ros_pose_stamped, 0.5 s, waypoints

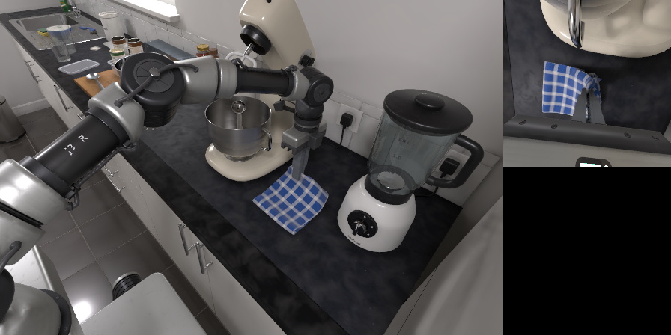R 690 5 977, 0 0 -100, 100 0 0, 4. Camera 183 -325 1521, 52 54 -66, 73 -68 1
pose: {position: {x: 0.6901, y: 0.0052, z: 0.9771}, orientation: {x: 0.707, y: 0.707, z: -0.001, w: 0.001}}
gripper: {position: 0.0041}

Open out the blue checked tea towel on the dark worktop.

pose: {position: {x: 0.6555, y: 0.0008, z: 1.0328}, orientation: {x: 0.707, y: 0.707, z: -0.001, w: 0.001}}
gripper: {position: 0.0062}
